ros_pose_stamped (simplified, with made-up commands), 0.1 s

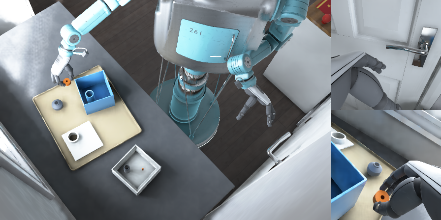R 212 -551 61, 16 19 -97, 78 -63 0, 24, tips 15 25 124, 21 65 126, 4 65 126. L 308 242 259, 69 1 -72, 1 -100 0, 96, tips 15 12 123, 21 -106 124, 4 -106 125. Base. Camera 866 -72 1460, -40 -2 -92, -19 98 7
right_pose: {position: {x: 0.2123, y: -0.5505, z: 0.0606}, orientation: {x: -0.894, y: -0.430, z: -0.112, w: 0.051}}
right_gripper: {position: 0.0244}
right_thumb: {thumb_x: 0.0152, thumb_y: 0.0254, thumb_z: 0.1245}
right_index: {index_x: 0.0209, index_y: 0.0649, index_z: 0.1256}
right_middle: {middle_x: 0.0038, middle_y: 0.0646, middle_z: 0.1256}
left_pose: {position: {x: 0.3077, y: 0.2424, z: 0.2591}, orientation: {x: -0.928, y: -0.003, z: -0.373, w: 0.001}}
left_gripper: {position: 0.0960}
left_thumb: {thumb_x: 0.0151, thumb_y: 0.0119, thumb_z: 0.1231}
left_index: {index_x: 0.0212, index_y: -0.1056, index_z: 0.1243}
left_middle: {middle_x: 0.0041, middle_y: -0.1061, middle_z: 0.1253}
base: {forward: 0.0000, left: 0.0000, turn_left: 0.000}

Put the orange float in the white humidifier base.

right_pose: {position: {x: 0.2123, y: -0.5505, z: 0.0776}, orientation: {x: -0.894, y: -0.430, z: -0.112, w: 0.052}}
right_gripper: {position: 0.0094}
right_thumb: {thumb_x: 0.0162, thumb_y: 0.0365, thumb_z: 0.1222}
right_index: {index_x: 0.0204, index_y: 0.0574, index_z: 0.1237}
right_middle: {middle_x: 0.0041, middle_y: 0.0606, middle_z: 0.1244}
left_pose: {position: {x: 0.3078, y: 0.2424, z: 0.2593}, orientation: {x: -0.928, y: -0.003, z: -0.373, w: 0.001}}
